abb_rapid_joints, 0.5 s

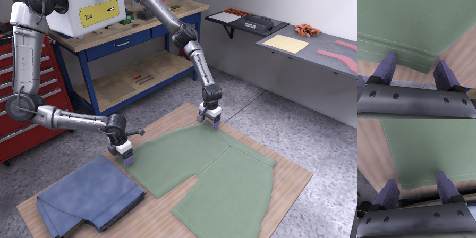R joints 9 35 -39 95 33 -80 135, 384 -265 28, 0 0 -100, 99 -17 0, 74. L joints 50 13 -80 46 61 -64 -64, 575 143 27, 0 0 -100, -98 17 0, 75. Torso joints 534. Base. Camera 976 -707 822, -43 63 -64, 82 57 0
T_ROB_R: MoveAbsJ [9.2,34.9,-39.4,94.6,33.1,-80.4,134.8], vmax, fine, tool0;
T_ROB_R: g_MoveTo 74.0;
T_ROB_L: MoveAbsJ [50.2,13.2,-80.3,45.9,60.7,-63.5,-63.7], vmax, fine, tool0;
T_ROB_L: g_MoveTo 75.5;
Set_torso [534.2];
Set_base [0.0,0.0,0.0];

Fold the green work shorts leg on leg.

T_ROB_R: MoveAbsJ [9.1,34.3,-39.5,93.0,32.7,-79.2,134.3], vmax, fine, tool0;
T_ROB_L: MoveAbsJ [49.2,10.5,-79.9,40.0,61.0,-61.1,-66.7], vmax, fine, tool0;
T_ROB_L: g_MoveTo 72.5;
